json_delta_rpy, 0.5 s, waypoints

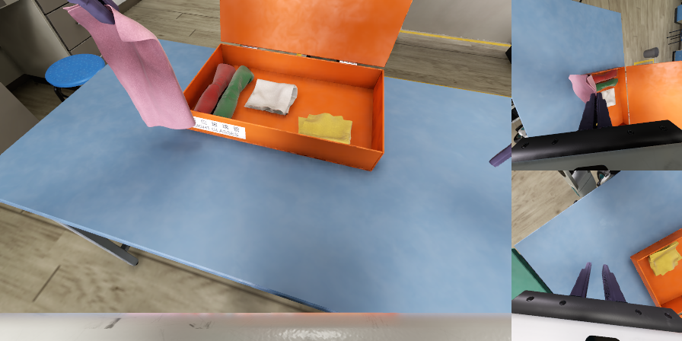R 335 -358 196, 0 0 -100, 84 55 0, 27. L 505 205 321, 53 -17 -83, 79 -25 55, 3. Base. Head 0 55. Camera 142 0 460, 57 0 -82, 0 -100 0

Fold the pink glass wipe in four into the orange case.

{"right": {"position": {"x": 0.0, "y": 0.7, "z": -0.1}, "rotation": {"roll": 0.1, "pitch": 0.0, "yaw": 0.0}}, "left": {"position": {"x": 11.2, "y": -84.0, "z": 10.0}, "rotation": {"roll": -0.3, "pitch": -0.3, "yaw": 12.9}, "grip": 0.01}, "base": {"forward": -0.1, "left": -0.1, "turn_left": 0.0}}
